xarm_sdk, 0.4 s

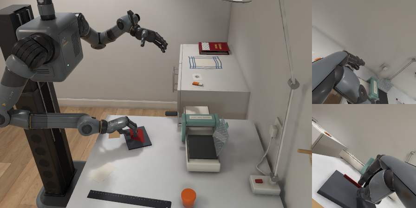R 412 -147 792, 57 22 -79, 75 27 61, 3, tips 17 33 124, 24 53 124, 6 53 124, -13 51 121. L 495 123 1122, 34 -88 -34, -89 -41 18, 96, tips 17 13 122, 29 -106 124, 6 -107 125, -18 -107 121. Camera 642 -1145 1574, -10 84 -53, 99 10 -2
right.set_servo_cartesian([412.4, -147.4, 791.9, 142.4, -0.6, 110.1])
right.set_gripper_position(31)
right.move_thumb(16.5, 33.0, 123.6)
right.move_index(24.0, 53.0, 124.1)
right.move_middle(5.6, 53.1, 124.0)
right.move_ring(-12.9, 50.8, 121.1)
left.set_servo_cartesian([494.8, 122.9, 1122.3, 152.8, -67.4, -40.0])
left.set_gripper_position(850)
left.move_thumb(16.8, 12.6, 122.0)
left.move_index(29.1, -105.9, 123.5)
left.move_middle(5.6, -106.9, 124.6)
left.move_ring(-18.0, -107.0, 121.0)

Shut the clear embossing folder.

right.set_servo_cartesian([393.2, -154.2, 806.8, 145.2, -0.4, 110.0])
right.set_gripper_position(289)
right.move_thumb(16.5, 21.9, 123.6)
right.move_index(25.2, 70.6, 125.0)
right.move_middle(5.6, 70.7, 125.0)
right.move_ring(-15.1, 71.5, 120.9)
left.set_servo_cartesian([494.5, 122.9, 1122.5, 152.9, -67.4, -40.0])
